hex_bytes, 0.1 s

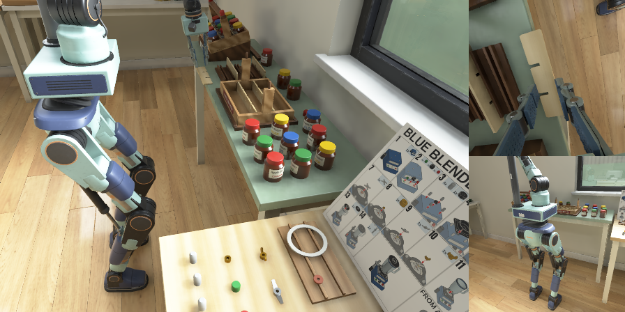R -118 528 1352, 12 99 5, -96 13 -25, 30. Base. Camera 1395, 3 60 80, 100 -4 0

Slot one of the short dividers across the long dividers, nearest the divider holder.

7FA8658118E97FA7FED3D800800800
